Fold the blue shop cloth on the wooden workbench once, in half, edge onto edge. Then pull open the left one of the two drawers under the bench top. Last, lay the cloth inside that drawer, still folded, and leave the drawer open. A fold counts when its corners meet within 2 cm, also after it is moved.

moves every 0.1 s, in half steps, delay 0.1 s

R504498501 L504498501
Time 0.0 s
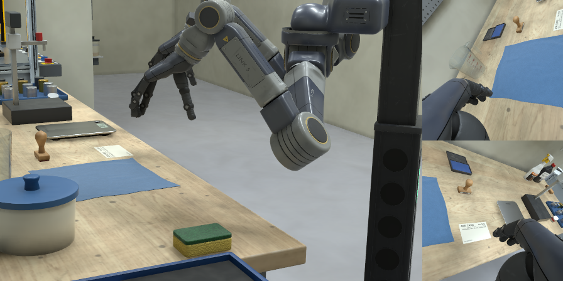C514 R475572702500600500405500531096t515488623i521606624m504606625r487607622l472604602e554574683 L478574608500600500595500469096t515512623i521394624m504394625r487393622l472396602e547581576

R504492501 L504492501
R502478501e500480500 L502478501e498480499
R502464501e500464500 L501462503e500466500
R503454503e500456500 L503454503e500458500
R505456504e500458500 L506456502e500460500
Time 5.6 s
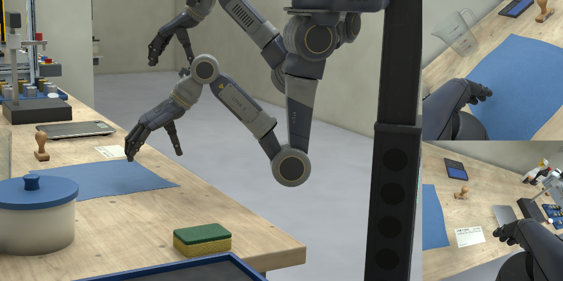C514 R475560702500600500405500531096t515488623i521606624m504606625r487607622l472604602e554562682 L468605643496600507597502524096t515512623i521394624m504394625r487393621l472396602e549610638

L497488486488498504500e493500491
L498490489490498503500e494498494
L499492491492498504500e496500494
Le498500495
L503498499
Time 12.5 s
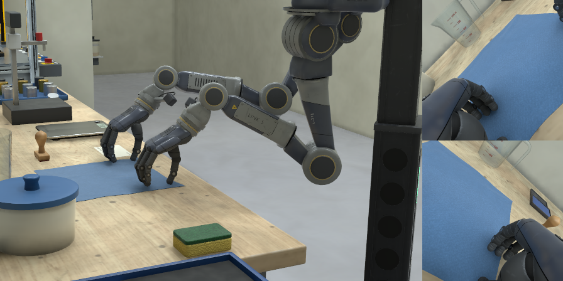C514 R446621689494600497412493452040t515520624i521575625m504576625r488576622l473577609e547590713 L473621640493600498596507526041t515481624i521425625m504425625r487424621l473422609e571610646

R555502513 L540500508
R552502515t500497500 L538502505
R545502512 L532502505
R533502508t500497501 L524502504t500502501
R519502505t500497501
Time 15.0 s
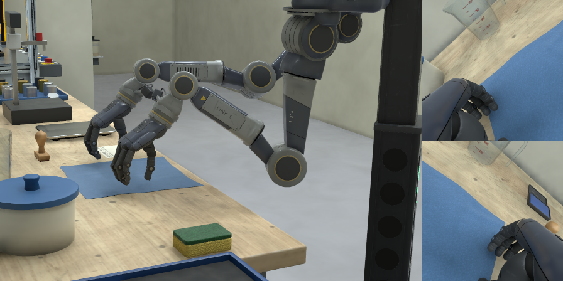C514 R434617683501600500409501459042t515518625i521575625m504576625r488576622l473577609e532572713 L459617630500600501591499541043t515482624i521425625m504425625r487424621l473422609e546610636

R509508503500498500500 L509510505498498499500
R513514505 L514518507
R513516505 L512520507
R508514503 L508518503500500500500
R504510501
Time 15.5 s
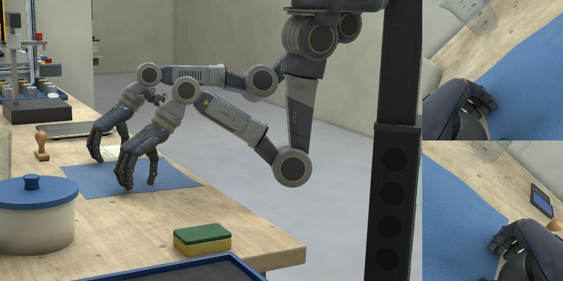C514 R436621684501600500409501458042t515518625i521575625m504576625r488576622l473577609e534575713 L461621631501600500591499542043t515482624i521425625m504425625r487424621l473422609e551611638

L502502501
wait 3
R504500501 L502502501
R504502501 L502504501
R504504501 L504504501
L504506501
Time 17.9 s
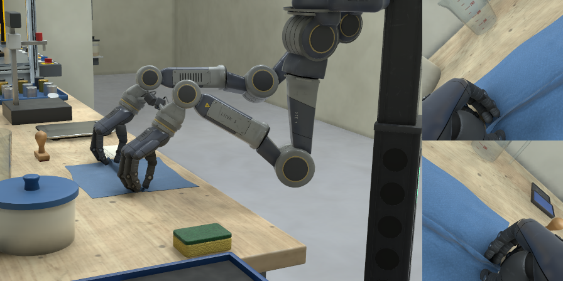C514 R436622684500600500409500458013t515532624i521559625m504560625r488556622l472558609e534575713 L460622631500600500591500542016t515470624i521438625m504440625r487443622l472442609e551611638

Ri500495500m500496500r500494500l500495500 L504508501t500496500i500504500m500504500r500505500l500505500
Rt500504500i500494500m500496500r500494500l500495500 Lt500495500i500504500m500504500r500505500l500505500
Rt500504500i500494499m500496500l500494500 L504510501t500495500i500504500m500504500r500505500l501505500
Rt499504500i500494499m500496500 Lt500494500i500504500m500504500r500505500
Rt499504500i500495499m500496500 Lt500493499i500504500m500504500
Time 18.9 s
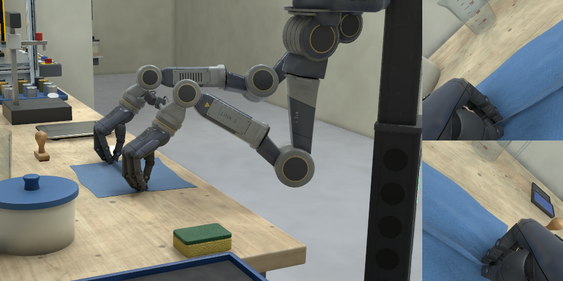C514 R436622684501600500409501458000t515537625i522551626m504549626r488547622l472549609e534575713 L460622631501600500591499542000t515464625i521449626m504451626r487453622l472451609e551611638

Rt502526489i498484493m500494496 Lt501484495i499507497m500503498
R504508501 L504508501t502475491i499510495m500504497
Rt503525490 Lt503473490i499512495m500506497
hold
hold
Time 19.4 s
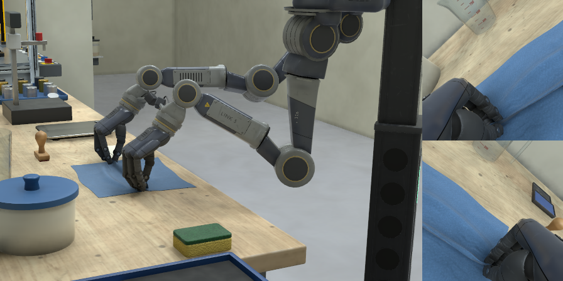C514 R436622683501600500409501458000t513538625i517551626m503549625r488547622l472549609e534575713 L461622631501600500591499542000t516461625i522448626m503451625r487453622l472451609e551611638

L502508501
hold
hold
R501498503 L500498500
R499488502 L500488500
R497480501 L498480499i497514494
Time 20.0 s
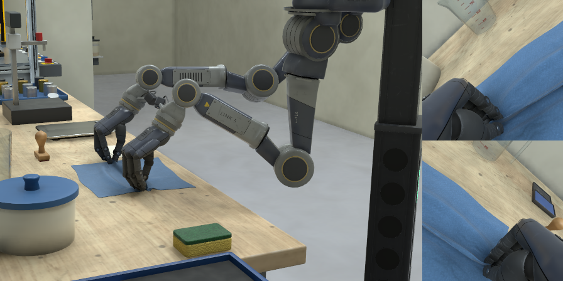C514 R436621684502600500409502458000t513538625i517551626m503549625r488547622l472549609e533575713 L460621631501600500591499542000t516460625i522448626m503451625r487453622l472451609e550611637

R500476500 L500478500
R504482501 L504484499
R504492501 L504492499
hold
hold
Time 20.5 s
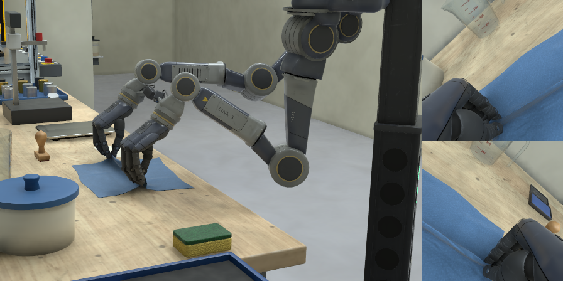C514 R436618683501600500409501458000t513538625i517551626m503549625r488547622l472549609e533574713 L460618631501600500591499542000t515460625i519447626m503451625r487453622l472451609e548610637

R497484501497500508500 L497486497497500508500
R492468499495500515500 L491468495493500514500
R487450495489500524500 L488450491490498522500
R481438493487498531500 L483436489487498529500
R474432491486498533500 L475432487486500533500
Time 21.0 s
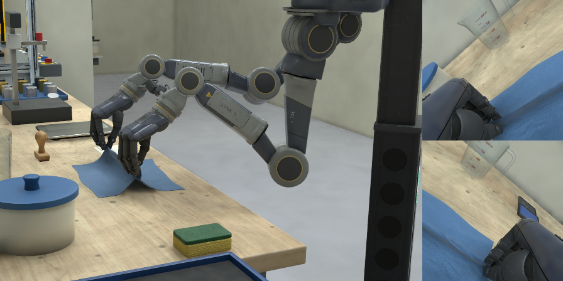C514 R432608681485599493411484458000t513538625i517551626m503549625r488547622l472549609e536578712 L456608629486599493589516542000t515460625i519447626m503451625r487453622l472451609e548610637

R466432488486500533500 L467432484484500533500
R459434485486500533500 L460434481483500534500
R455436484485500535500 L454436479485500535500
R452434485483500534500 L454436479485500535500
R453438483483500534500 L454438479485500535500
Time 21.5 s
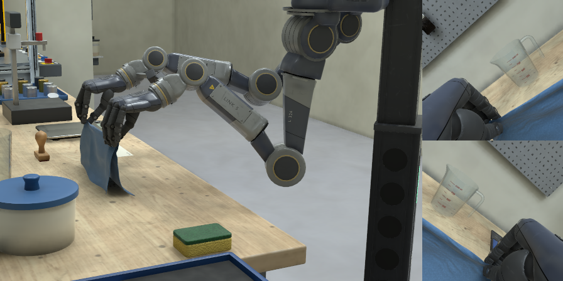C514 R419590676457588480421452462000t513538625i517551626m503549625r488547622l472549609e535576712 L443590623457588480580548537000t515460625i519447626m503451625r487453622l472451609e545610636

R454454481485500535500 L454456479486498533500
R457476483486500533500 L457476478486498533500
R468496488489500526500 L469498485489500526500
R483510494492500516500 L484512492492500516500
R490514498493502512500 L489516494493500512500
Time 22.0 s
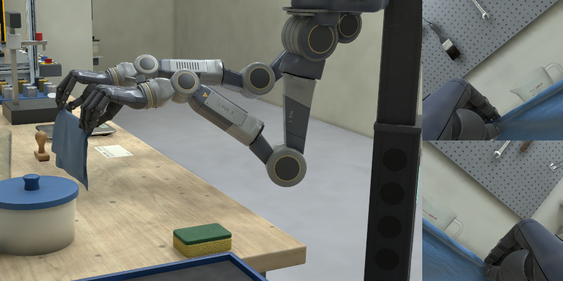C514 R408586671436571470436430469000t513538625i517551626m503549625r488547622l472549609e531573716 L432586618437571470565570530000t515460625i519447626m503451625r487453622l472451609e548610636

R495512502 L495512496
hold
hold
hold
hold
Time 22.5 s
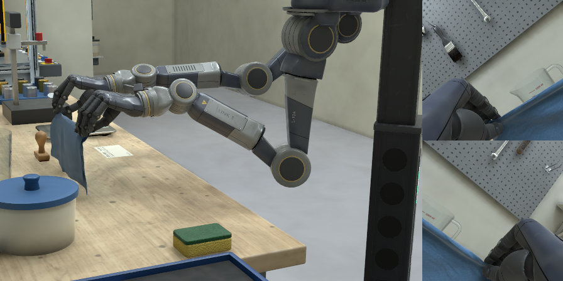C514 R407587671435570470437428470000t513538625i517551626m503549625r488547622l472549609e530572718 L431587618435570470563572529000t515460625i519447626m503451625r487453622l472451609e549610637

hold
hold
hold
hold
hold
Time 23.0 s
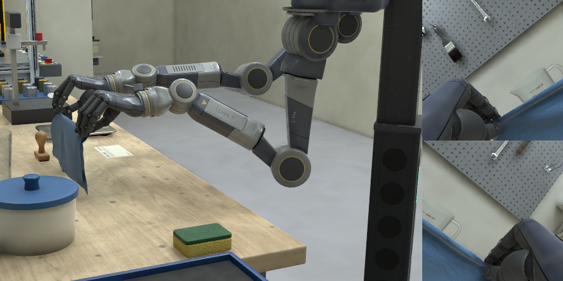C514 R407587671435570470437428470000t513538625i517551626m503549625r488547622l472549609e530573718 L431587618435570470563572529000t515460625i519447626m503451625r487453622l472451609e549610637

Le498502512
hold
Le499500515
R512504507 L512504502501500498500
R526514511501500496500 L524516509501502496500
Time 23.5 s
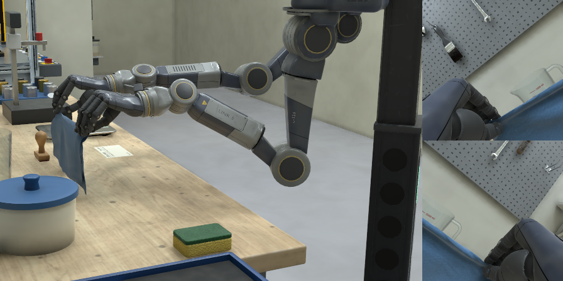C514 R407588671435570470437428470000t513538625i517551626m503549625r488547622l472549609e531574718 L432587618435570470564571529000t515460625i519447626m503451625r487453622l472451609e550611640

R543526517503500492500e538544482 L541528517503504492500
R556536527504500489500 L555538524503506491500
R563546531505500487500 L563544527504508489500
R562546533507500488500 L562546529505508487500
R560548534507500488500 L560546528505508487500
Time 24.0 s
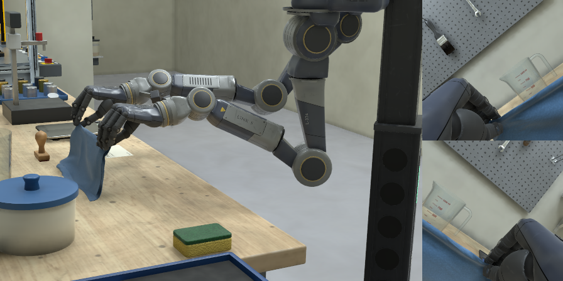C514 R421598677442576473431435467000t513538625i517551626m503549625r488547622l472549609e543587715 L445598624440577476571564528000t515460625i519447626m503451625r487453622l472451609e565611643

R559548532505500487500 L560546528504508489500
R559548530505502487500 L562546529504508489500
R561548532505502487500 L562546529505508487500e566484500
R561548532505500487500 L563546527505508487500
R561548532505500487500 L560546528505508487500
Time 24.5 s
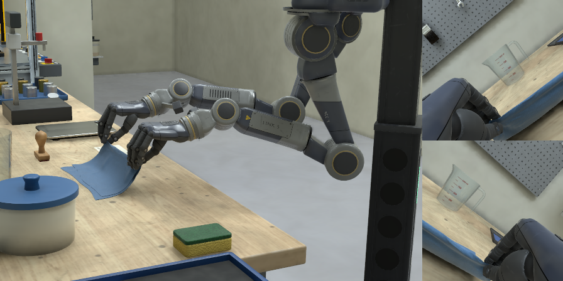C514 R437611685451584476424445464000t513538625i517551626m503549625r488547622l472549609e556598718 L462611633448584484580555525000t515460625i519447626m503451625r487453622l472451609e585606645

R557540531505500491500 L556538527503506491500
R551528529504500495500 L551528525502504494500
R542518524501500496500 L542518519
R532512518 L531510513
R519506511 L519504507
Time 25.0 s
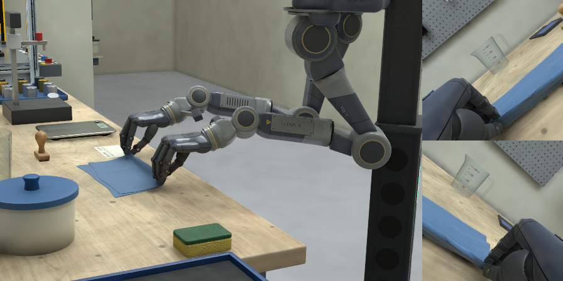C514 R449618691454586478422449463000t513538625i517551626m503549625r488547622l472549609e566604723 L474619639451586487583550523000t515460625i519447626m503451625r487453622l472451609e598600647

L508500503
hold
hold
R503500503
Rm502495497
Rt503515494i503491497m501502499r499506501l498506501 Lt502485494i501509497m501500499r500495500l499496501
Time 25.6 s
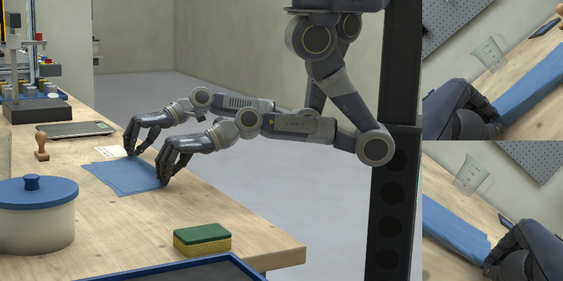C514 R450619692455586478422450463000t513538625i517551626m503549625r488547622l472549609e567605723 L474619639452586487583550523000t515460625i519447626m503451625r487453622l472451609e599599647

Rt502495499i504509501m501512500r499517501l498518502 Lt500501498i502494500m501489500r500490501l498487501
Rt501478500i503523501m500523501r499526500l500530500 Lt500514500i501486501m501487500r500480501l500484500
Rt501474500i501528500m500527501r500525499 Lt499517500i500484499m500482501r500486500l501484499
Rt500479500m500519500r501516499l503512499 Lm500487501r501492499
Rr501509499l502507499 Lt500507500i500495499m500492500r500494499l501493499
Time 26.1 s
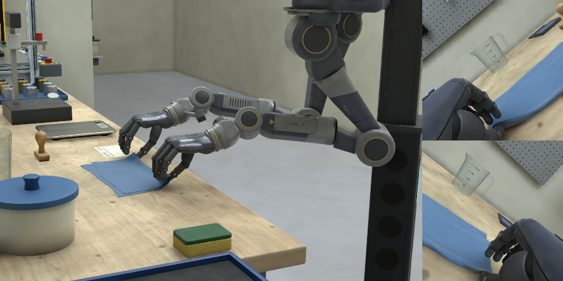C514 R449618692454586478422450463038t515521625i521574627m504574626r487574622l471577610e567605723 L474619639452586487583550523022t515472624i521434626m504435625r487436622l472434610e599599647

Rt500493500i500502499 Lm500498500r500495500
Rt500493500 Ll500498500
Rt500493500
Rt500493500 Lt500499500
Rt500492500
Rt500492501
hold
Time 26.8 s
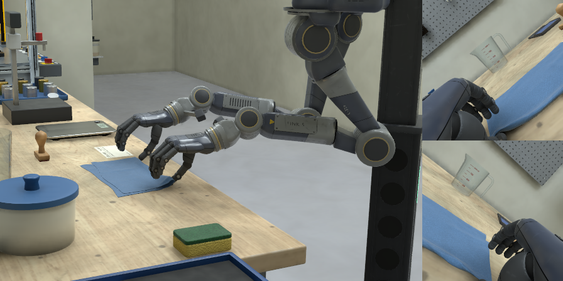C514 R449618692454586478422449463048t515516624i521579625m504579625r487580621l473582609e567605723 L474619639452586487583550523029t515475624i521431626m504431625r487431622l472429609e599599647

R506504502t500492501 L504498501
R519498513 L520492503e517488493
R536492524 L536484500e533478484
R565488515499496502500 L533480491502498490500e516490474
R590488498501492504500 L522480480505498481500e485512471
R600488487501490504500t500503500 L509480476506498477500e459528479
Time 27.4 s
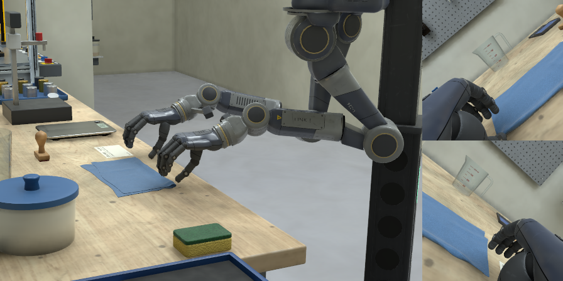C514 R459616695454586477423449462056t515509625i521579625m504579625r487580621l473582609e577609729 L480616638456589487585546525029t515475624i521431626m504431625r487431622l472429609e602597642

R602490482501488504500t500505500 L502482471507500475500
R603490480501488504500t500506500 L498482470508500473500
R603492480499488504500 L499482472507500475500
R601504479497490508500 L501482473507498475500
R599518480495490509500 L501482473504498476500
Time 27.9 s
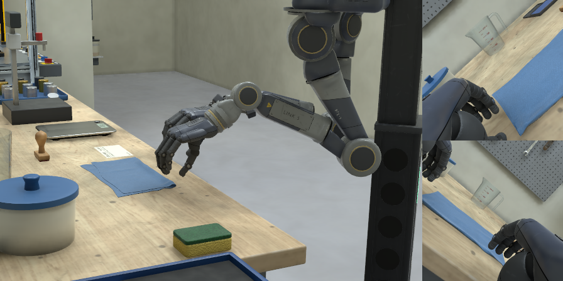C514 R487614690452584473430445454050t515514625i521579625m504579625r487580621l473582609e598611747 L481612630478597494593523527029t515475624i521431626m504431625r487431622l472429609e582607643

R589542483488494515500 L502488484503500486500
R578562485481498523500
R564578487478500526500
R545582487478502526500
R524576487479504529500
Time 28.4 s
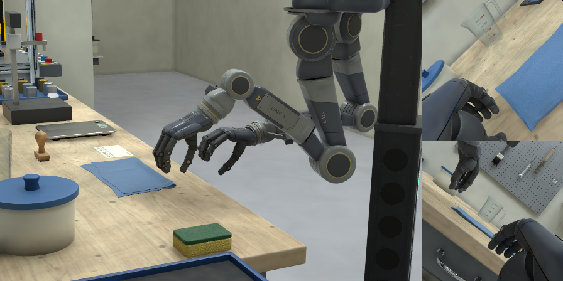C514 R507629686439569460443428461050t515514625i521579625m504579625r487580621l473582609e614605763 L482610627486599496595514528029t515475624i521431626m504431625r487431622l472429609e575609644

R508568490481508529500
R497564490483510530500
R488560491483512530500
R479554488484512528500
R471548485486510527500
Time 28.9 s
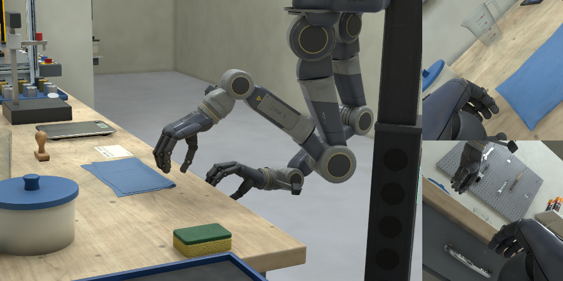C514 R506646683420542456463409480050t515514625i521579625m504579625r487580621l473582609e603610752 L481610627486599496595514528029t515475624i521431626m504431625r487431622l472429609e575609644

R451536476491506518500
R427526465
R424516464
R435506468
R451502476
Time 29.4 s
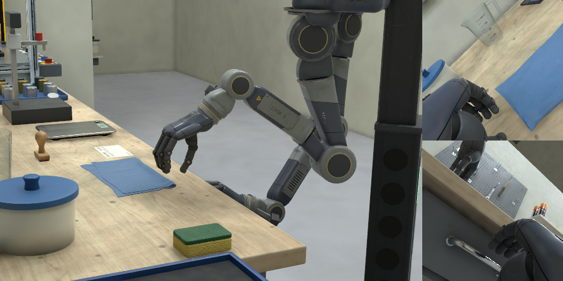C514 R490653675415530457473405487050t515514625i521579625m504579625r487580621l473582609e580610734 L481610627486599496595514528029t515475624i521431626m504431625r487431622l472429609e575609644

R466500483
R482500491
hold
hold
hold
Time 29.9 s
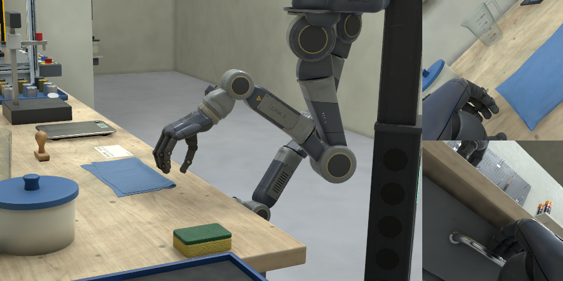C514 R483653671415531457472405486050t515514625i521579625m504579625r487580621l473582609e574608730 L481610627486599496595514528029t515475624i521431626m504431625r487431622l472429609e575609644

hold
hold
R502500501
hold
R502500501
hold
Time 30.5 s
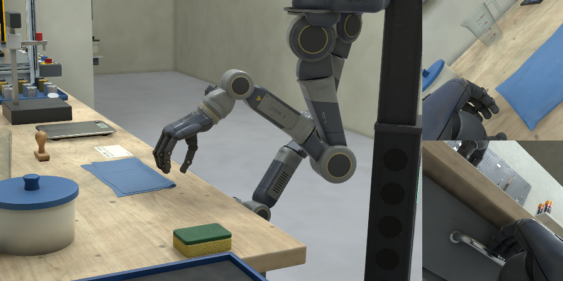C514 R483653671415531458472405486050t515514625i521579625m504579625r487580621l473582609e574608730 L481610627486599496595514528029t515475624i521431626m504431625r487431622l472429609e575609644

hold
R520498509t500502500i500498500m500498500r500498500l500499500
R544498520t500503500m500499500r500496500l500496500
R569498533t500510499i500495500m500498500r500496500
R581490540500500500500t500502500i500499500
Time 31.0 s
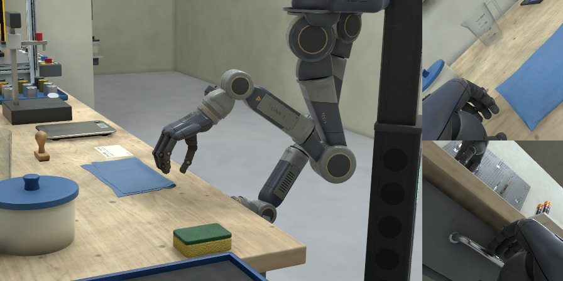C514 R491653675415531458472405486045t515518624i521577625m504578625r487577621l473579609e584611737 L481610627486599496595514528029t515475624i521431626m504431625r487431622l472429609e575609644

R573476539505500493500t500509499i500495500m500496500
R554462532507498486500t500498500i501500500m500498500
R535448526509496480500i501500500
R520438520513494475500i500502500
R508430518515494471500
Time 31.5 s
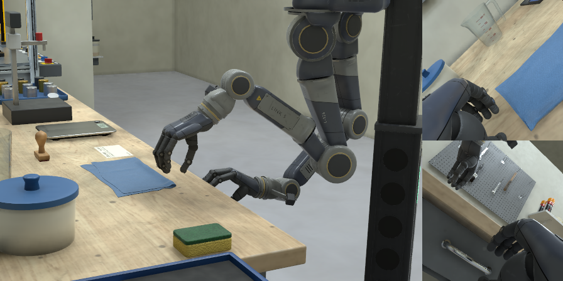C514 R504644684423548459458412477041t515520624i522575625m504575625r487576621l473578609e607608756 L481610627486599496595514528029t515475624i521431626m504431625r487431622l472429609e575609644

R501428515517494470500
R491426514517494470500 L499500504501500498500
R481424512515496471500 L497500509501502496500
R466424511515498469500 L494500517500504494500
R452426510517498470500 L490498522501504492500
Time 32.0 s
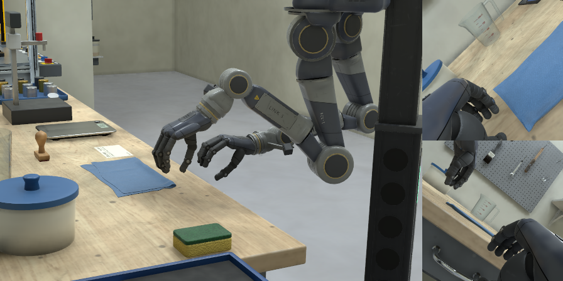C514 R501625688442573465437432463042t515519624i521575625m504575625r487576621l473578609e613607755 L481610629489599497596512527029t515475624i521431626m504431625r487431622l472429609e572610643

R439436510517500470500 L487502523503504491500
R432450507518500468500 L487504523503504492500
R425466507518502468500 L491504520502504494500
R420480505517504470500 L494506517502504494500
R414492503517504470500 L496508516500504494500
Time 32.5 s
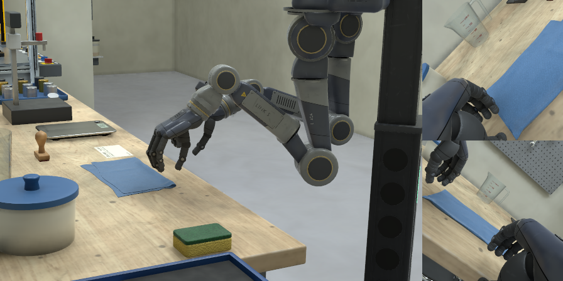C514 R479613690468593481419463454042t515519624i521575625m504575625r487576621l473578609e584611739 L477611635497600499597504523029t515475624i521431626m504431625r487431622l472429609e564611643

R411500500517504470500 L496510516
R408504501517504470500e376454449 L495510515501502496500
R410504502515504469500 L495510515502504494500
R422502499514504473500 L497510514
R434500502512504479500 L498508512501502496500
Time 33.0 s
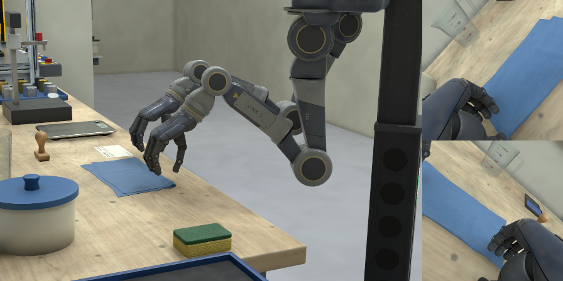C514 R458615691493600495412492454042t515519624i521575625m504575625r487576621l473578609e551598726 L476614639500600500598500521029t515475624i521431626m504431625r487431622l472429609e562611643

R451500501509504486500 L499504508
R468500501507502492500 L500502506
R485500501504500495500
hold
R501498503
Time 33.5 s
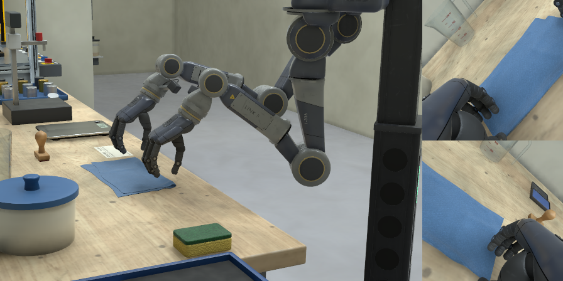C514 R450615691502600501411502455042t515519624i521575625m504575625r487576621l473578609e541589724 L475615640502600500598498520029t515475624i521431626m504431625r487431622l472429609e561611643

hold
Rt500503500i500497500m500497500r500497500l500498500
R502506501t500505500i500495500m500495500r500495500l500496500 L501504503500502500500
R504514501499502502500r500495500 L501512503
R503520503t500501500i500499500m500499500r500496500l500496500 L504520501
R503522503t500504500i500498500m500499500l500497500 L504522501
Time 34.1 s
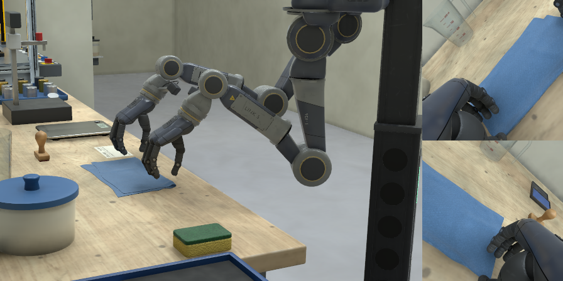C514 R450618691501600501410501456033t515523624i521571625m504571625r487571621l473574609e542591724 L475617640502600500598498520029t515475624i521431626m504431625r487431622l472429609e563611643

R501518503498500499500t500501500i500498500m500498500l500499500 L504518501
R502514501t500505499i500497499l500499500 L502512501
R502506501t499500500i500499500 L502508501
Rt500505499i500497500r500497500l500496500
Rt501510498i500495499m500498499r500495500l500495500
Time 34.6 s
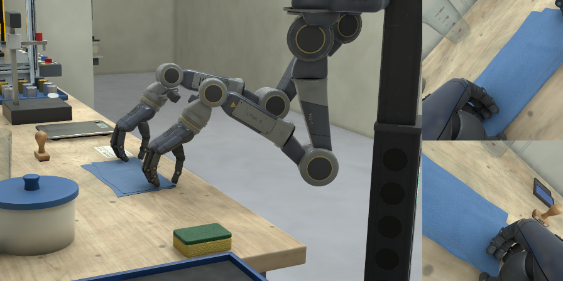C514 R450621691501600500410501456028t515526624i521569625m504569625r487570621l473572609e543591725 L475621640502600500598498520029t515475624i521431626m504431625r487431622l472429609e566611642

Rr500495500l500495500
Rt500505499r500496500l500496500
Rt500499501i500500501
R504500501t499496501i500501501m500500501r500498500l500498500 L502500501
R504504501t500496501i500502501 L502502501
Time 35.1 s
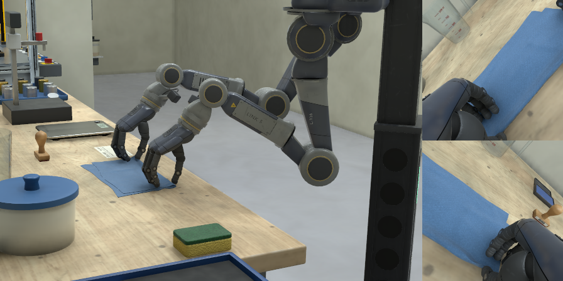C514 R450622691501600500410501456018t516533623i521564625m504567624r487563621l472565610e543591725 L475621640502600500598498520029t515475624i521431626m504431625r487431622l472429609e566611642

R502504501i500501500m500499501r500498500l500498500 L504504501
R502506501t500498501 L504506501
Rt500498501
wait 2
Rt500502499i500500501 Lt500495500i500505500m500505500r500506500l500505500
R504508501t500509498i500496500m500498500 L502506501
